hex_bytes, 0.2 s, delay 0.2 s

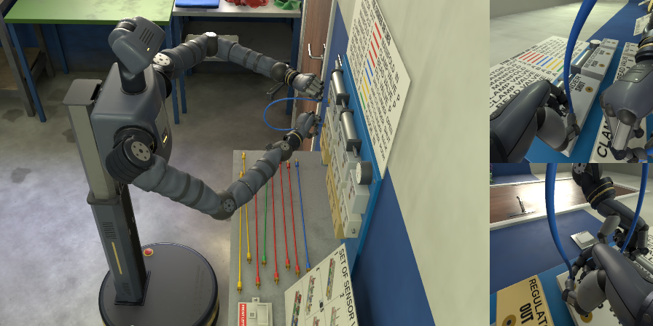R 292 1146 1434, 81 40 43, -2 -71 70, 0, tips 18 33 108, 20 53 104, 7 45 64, -10 42 57, -22 41 52. L 294 1031 1421, 81 40 -44, 3 71 70, 0, tips 19 -37 104, 19 -54 106, 7 -44 64, -10 -42 57, -22 -41 52. Base. Camera 2197, 1 68 73, 100 -1 0

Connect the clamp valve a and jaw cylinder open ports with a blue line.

81A82979B7F57EE7FAFFF8008008008008008008008008008008008008008008007FF8078017FB7F97FEFF88008008008008008008008008008027F37F47FA7F17F78048007FD
